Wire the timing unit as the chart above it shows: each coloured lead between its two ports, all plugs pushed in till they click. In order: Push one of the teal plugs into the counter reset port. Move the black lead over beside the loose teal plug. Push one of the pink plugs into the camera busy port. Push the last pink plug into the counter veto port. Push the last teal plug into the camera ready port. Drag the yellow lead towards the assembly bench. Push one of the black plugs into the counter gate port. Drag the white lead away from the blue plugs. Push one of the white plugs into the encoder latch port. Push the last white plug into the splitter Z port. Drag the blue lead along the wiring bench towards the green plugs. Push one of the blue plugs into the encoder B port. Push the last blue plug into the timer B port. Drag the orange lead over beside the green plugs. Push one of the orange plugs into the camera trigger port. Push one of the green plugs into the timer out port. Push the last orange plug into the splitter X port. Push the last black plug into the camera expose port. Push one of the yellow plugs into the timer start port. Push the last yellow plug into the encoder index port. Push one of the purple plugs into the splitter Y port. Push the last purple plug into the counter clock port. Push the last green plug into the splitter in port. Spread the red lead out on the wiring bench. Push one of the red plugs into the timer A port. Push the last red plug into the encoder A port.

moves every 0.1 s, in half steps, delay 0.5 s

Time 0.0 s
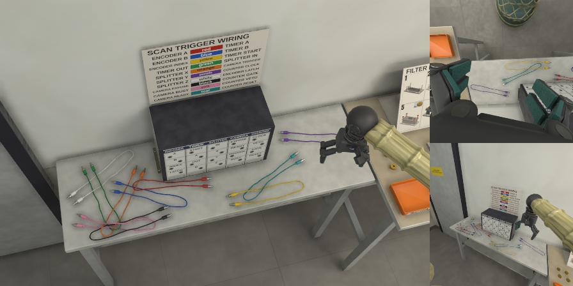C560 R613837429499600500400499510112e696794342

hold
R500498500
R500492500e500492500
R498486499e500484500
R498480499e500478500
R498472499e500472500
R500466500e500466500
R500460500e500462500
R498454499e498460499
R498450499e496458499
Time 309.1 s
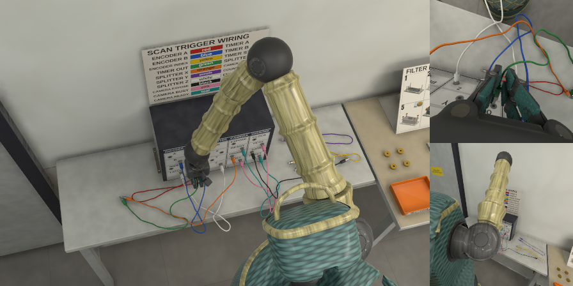C560 R496903440499600503403500477011e541734443

R491494508498504501500
R493496510
R495500511
R495500509500502500500
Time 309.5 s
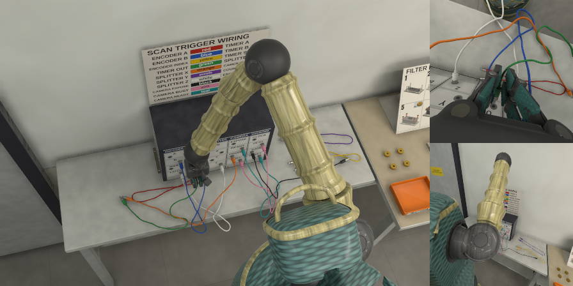C560 R495903440499600503403500477011e541734443

R497498510
R496498511
R497500518
R496500520e514506510
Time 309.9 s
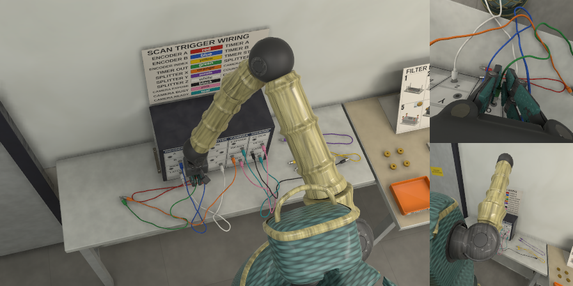C560 R494902442499600502402499479011e544735446

R494500519e512506510
R495500517
R496500511504500501500
hold
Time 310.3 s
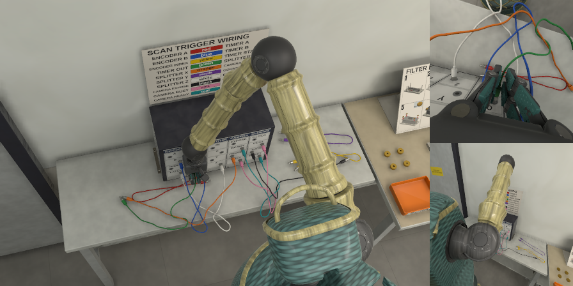C560 R493902444499600501402499480011e545736448

hold
R498500508
R499500504502500501510
hold
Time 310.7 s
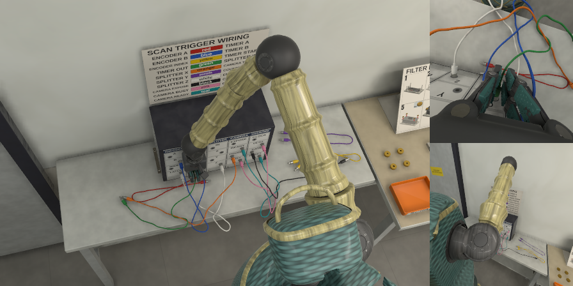C560 R493902446499600501402499479011e548738450

hold
hold
R500498500500500500500
R501490496
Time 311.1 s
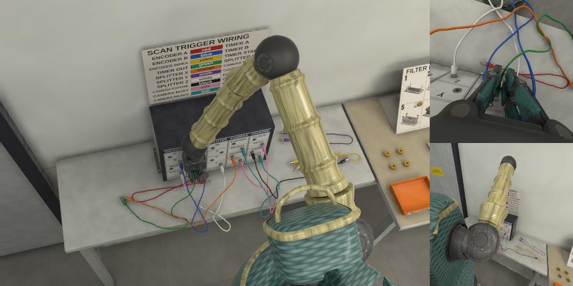C560 R493902446499600501402499479011e547737449

R503480489
R504470480
R508458473
R513436464500496500500e541452481
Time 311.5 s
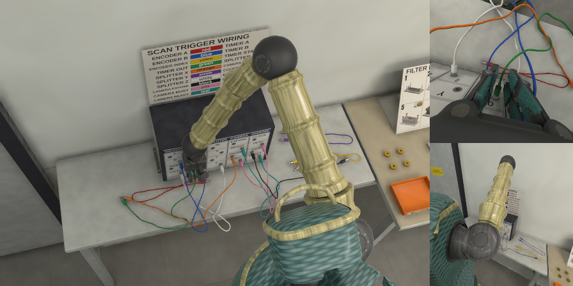C560 R493902446499600503402499479022e546737448

R512420460500488500513e562448483
R489430467498462499500e563478507
R455452478499438498500e546516533
R417480489499432498500
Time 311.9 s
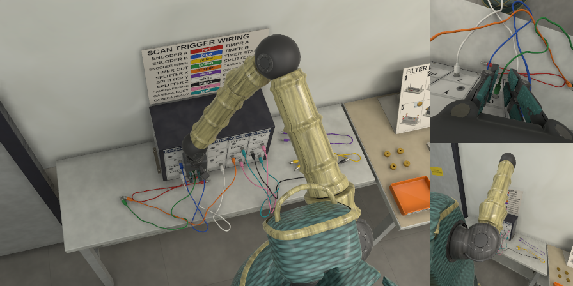C560 R493898444498600503402499479022e548733446

R391504494497434497500
R381520491497440497500e439574534
R386530490498444499500e428576524
R392542492500448500500e425578519
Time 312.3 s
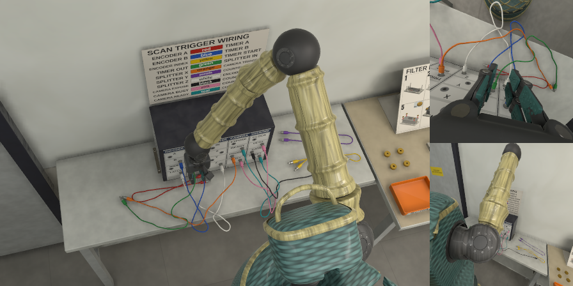C560 R493882435498600502409499460035e560726445

R395552493500454500500e421582512
R402564493499458502500e421584505
R410574493499464502500e426586503
R428584495501480502500e428582495
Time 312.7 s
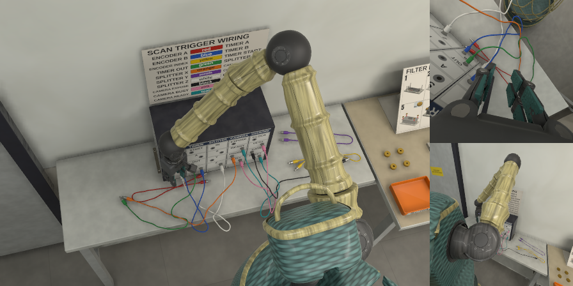C560 R470883434500600500438500422035e549740452

R451590496501494502500e438574491
R474576496e456556493
R490556499e474538496
R498530499
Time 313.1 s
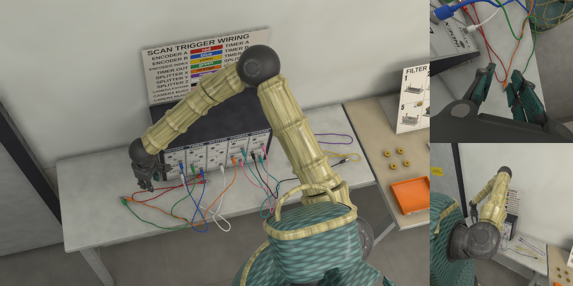C560 R448895432501600499468500405035e532759454

R500512500
hold
hold
hold
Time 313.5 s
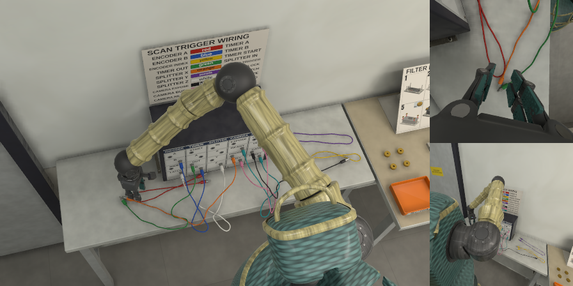C560 R438912432501600500474500403035e522773453

R497516491500508500487
R493534483500516500500
R493538488500512500500
R497532497
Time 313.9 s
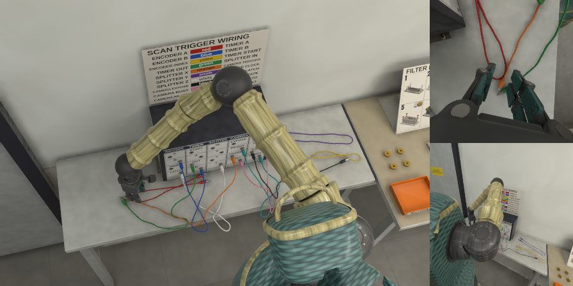C560 R438915432500600500474500403035e521773453

R502524499
R502516499e496514501
R500510500e498510501
R498506499502500501479e498504499
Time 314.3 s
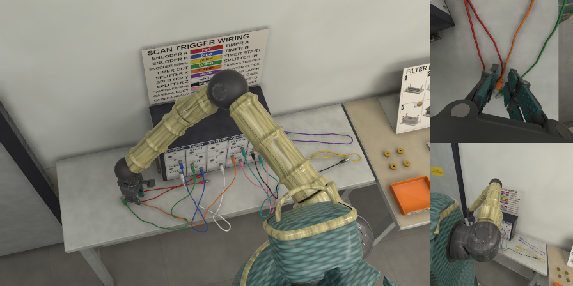C560 R437920430500600500467500406022e518775451

hold
R500504500
hold
R500502500
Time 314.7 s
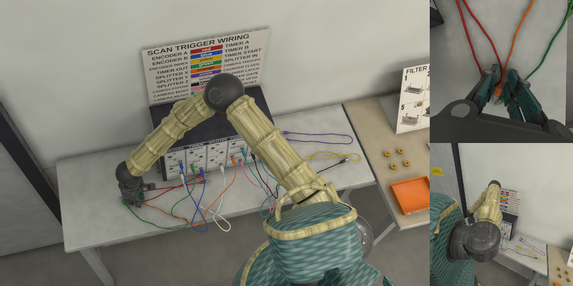C560 R437924430500600500466500406022e516779450

R500494500
R500484500
R502466501
R504446499
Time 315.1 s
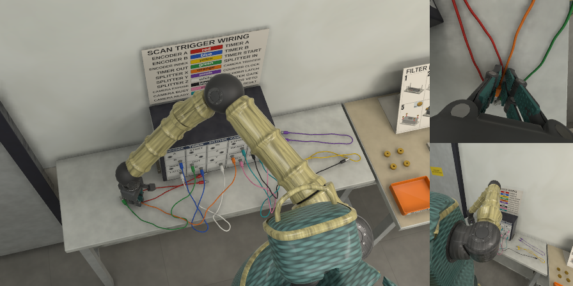C560 R437925430499600501466500406011e516779450

R509420499e533450508
R516400501
R537394503499504498500
R556396502499510498500e571418507
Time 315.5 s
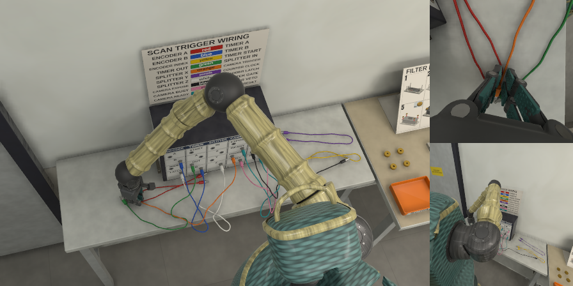C560 R437922430500600500466500406011e516778450

R574410504500520500500e581418508
R590424507500530500500
R602436508498536499500
R609446506499540498500e588426493
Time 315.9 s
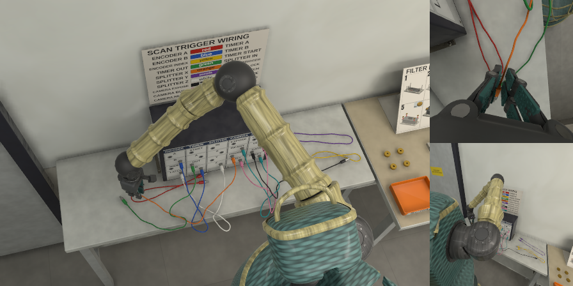C560 R441901430499600501465500406011e526761451

R613458507501542498500e585432490
R617468508501544498500e582436485
R619474509501546498500e581440481
R619480509501546498500
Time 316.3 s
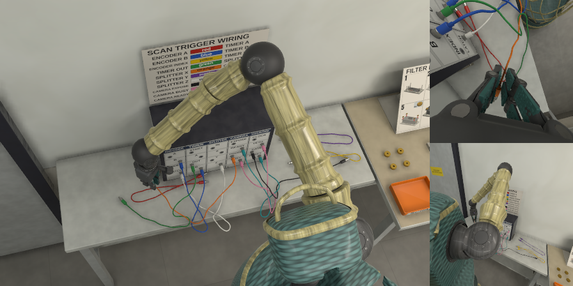C560 R457885431498600501450500413011e540746451

R620486510501546498500
R620492511501544498500e570454475
R618504519501542498500e564466482
R611522528501538498500e546478487
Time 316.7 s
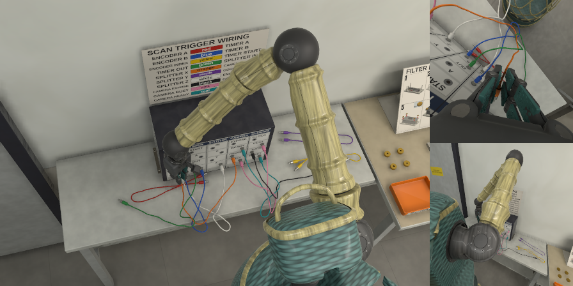C560 R482876432498600501425500434011e559730449

R580550539501524498500
R545570545
R517566541
R503548530e472532525
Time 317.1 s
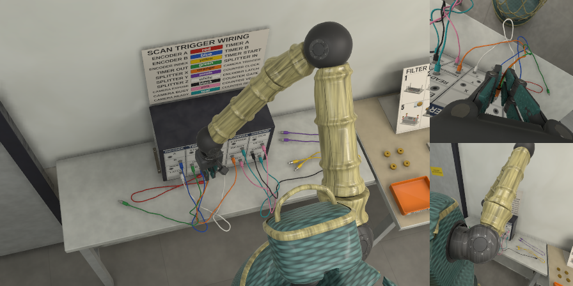C560 R509874435498600502407499463011e575719443

R499524516e487520517
R500506506e494506505
Re498500499
hold
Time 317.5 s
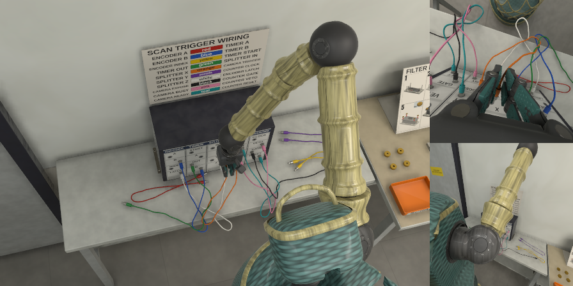C560 R523887445499600502403500477011e576721446

hold
hold
R497502503505496504500
R492502506511494505500e432472456
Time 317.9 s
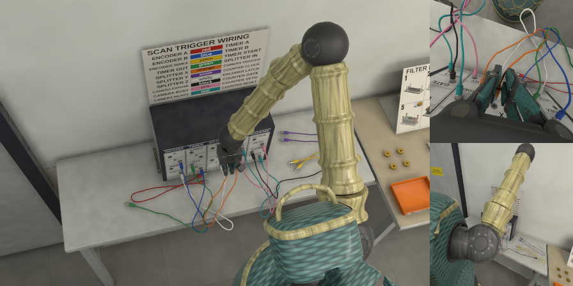C560 R524890447499600502403500477011e575724448

R493500504510496503500
R495498503
R500498508
R502500515
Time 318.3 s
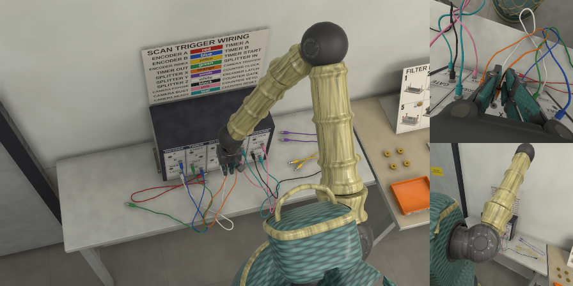C560 R523890448498600504403499475011e573723447

R497502516
R493500515
R493500515
R495500517
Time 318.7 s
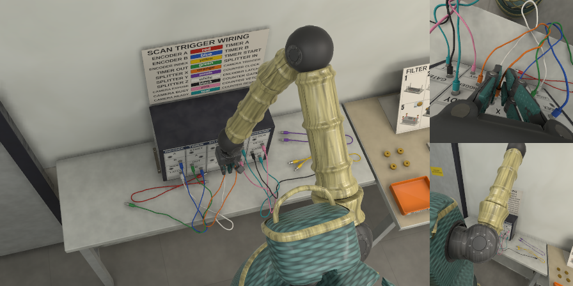C560 R522890448497600508404499474011e565720442

R493500517
hold
hold
hold
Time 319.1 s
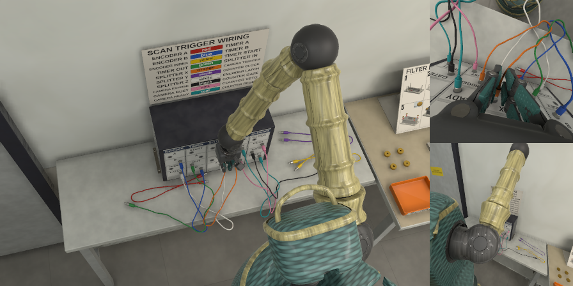C560 R522890451498600507403499474011e569722445

R496498505
R497498503502498501510
hold
hold
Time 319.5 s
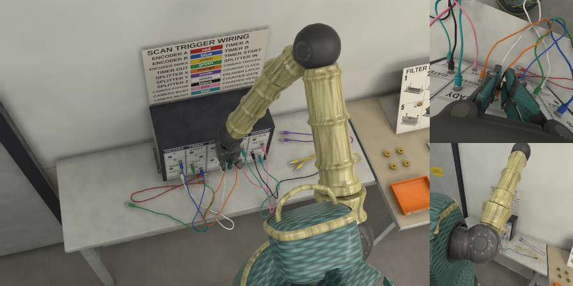C560 R522890452497600507403499474011e570722445

hold
hold
R502492494
R504482489e520488496
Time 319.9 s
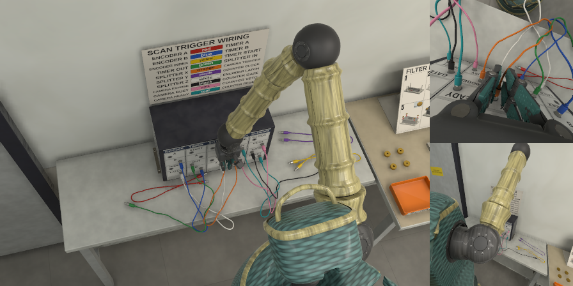C560 R521890452497600508404499474022e569722445

R506470479
R516460476
R544452474
R572448478500506500513e594460472
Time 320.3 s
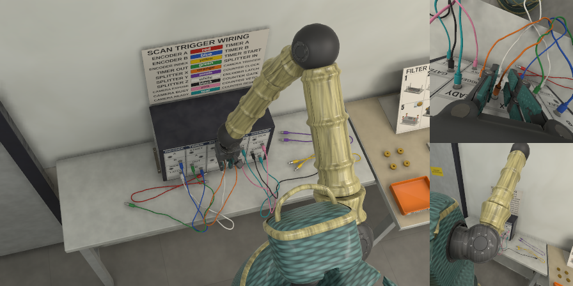C560 R522890452497600508404499473021e569721444

R598464494498522499500e597468477
R614486510496538499500e579478480
R616500519496546499500e567484485
R614506522499548498500e562490488
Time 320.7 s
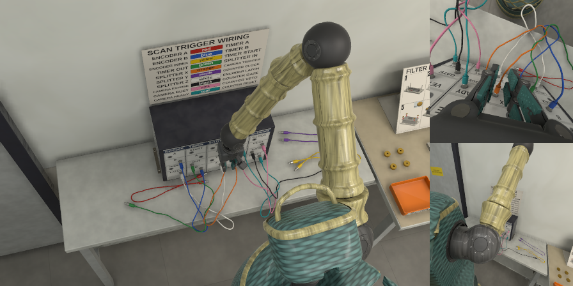C560 R525883448497600508404499473021e574717441

R616510525499548498500e557496490
R618512524499548498500e557500492
R618514525499548498500e556502494
R615516527498548499500e556506496
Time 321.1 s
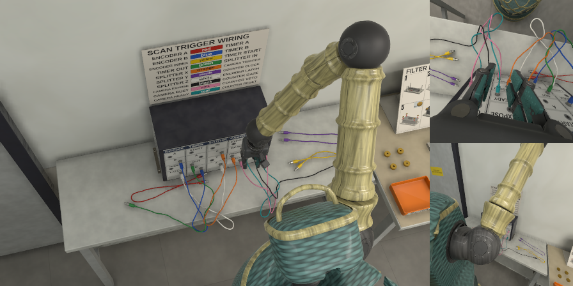C560 R550877448498600507400498498034e597709435

R613520526498550499500e556510500
R613522526499548498500
R615528527499548498500
R613532528499548498500
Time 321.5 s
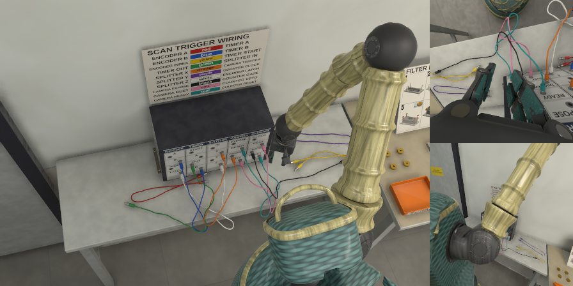C560 R576879454500600505406498533034e612709433

R609540525498546499500e538530520
R608546524498542499500
R605552526499540498500
R599562524501534498500
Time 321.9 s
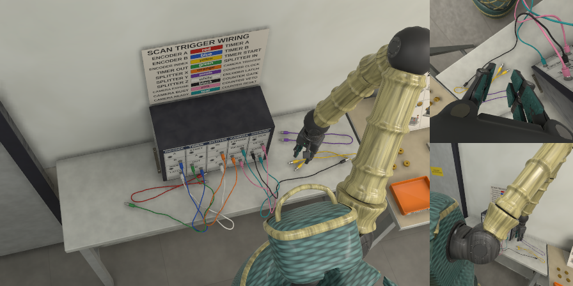C560 R601884459501600503424499565034e626712433

R582574519501520498500e527564548
R562582515
R537572509
R516554503
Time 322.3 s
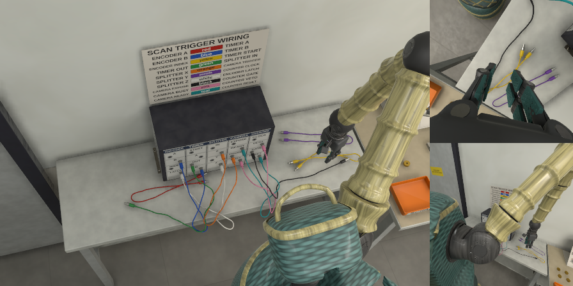C560 R621893464501600501446500584034e635718436

R504528499
R501506498
hold
hold
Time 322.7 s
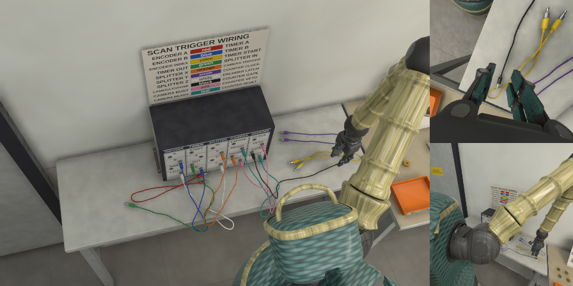C560 R638911468501600500457500590034e643735448

R498500499
hold
hold
hold
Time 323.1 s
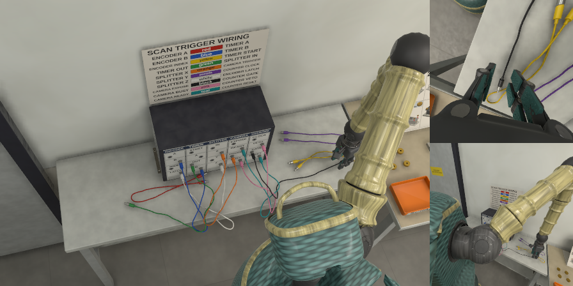C560 R639915469502600500457500590034e638738453

R496516505500498500491
R494534513
R495538509500498500500
R499534504
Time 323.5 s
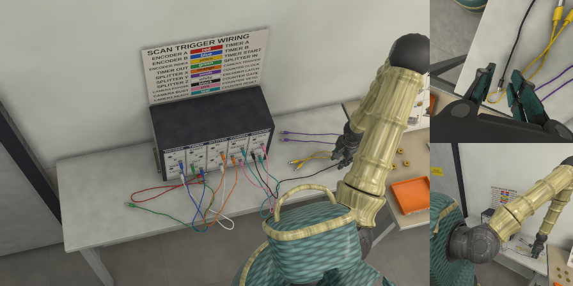C560 R639915469502600501457500590034e638738453

R501526498
R499516498
R498508499
R499502498502500501475
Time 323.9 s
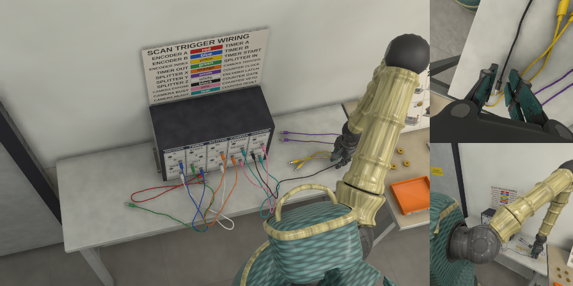C560 R638920470502600500456500590025e636742456

R499502498
hold
hold
R500500500
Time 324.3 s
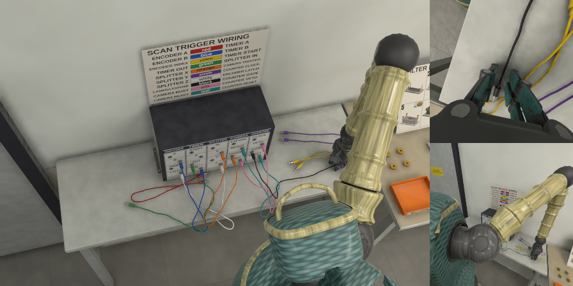C560 R638926471502600500455500589025e632748461

R500492500
R500480500
R499464498
R495446496
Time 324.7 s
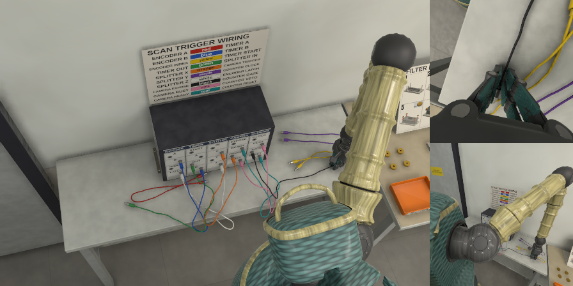C560 R638926470501600501455500589011e630748462

R489422495
R479402494e525416426
R460396488498496499500e492410429
R438398483498490499500e481416432
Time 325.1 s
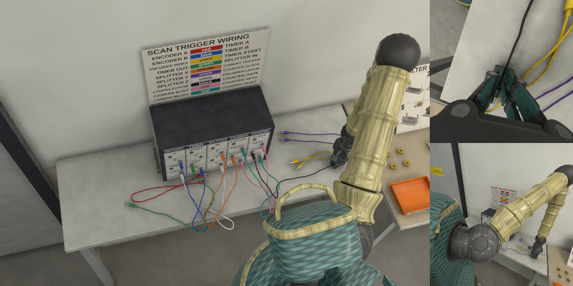C560 R638923471501600501455500589011e632747460

R419410479498478499500e473426439
R408424474498466499500e466440448
R399438473500458500500e463450455
R395444474500454500500
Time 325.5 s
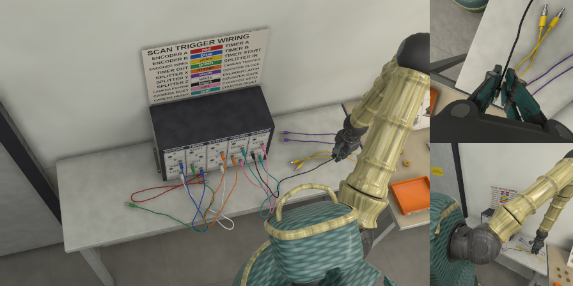C560 R635905470501600502455499589011e639732448

R392450471499452502500
R388456470499450502500e478474475
R387460468499448502500e481480482
R387464467499448502500e481486486
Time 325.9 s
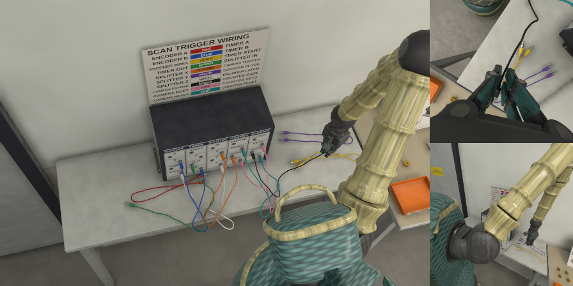C560 R614885464502600502435500576011e628712432

R385466467499448502500e482492490
R383468466498448501500e484496499
R384472463498448501500e481502507
R384476462499448502500e477506514
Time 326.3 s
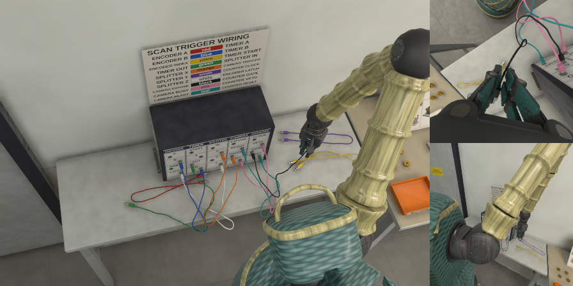C560 R590874457501600503412500547011e620705426

R383486464499450502500e463512524
R382498470499454502500e446518534
R398528492499470502500e419528546
R421558513
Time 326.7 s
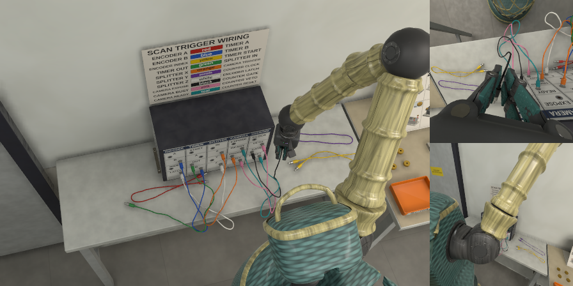C560 R568868451501600503401501514011e615703424

R451564523497498503500
R476552524
R493528515
R498508506
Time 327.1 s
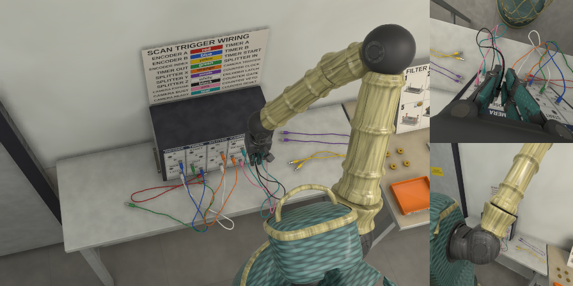C560 R541867445501600504403502478011e599706431

hold
hold
hold
hold
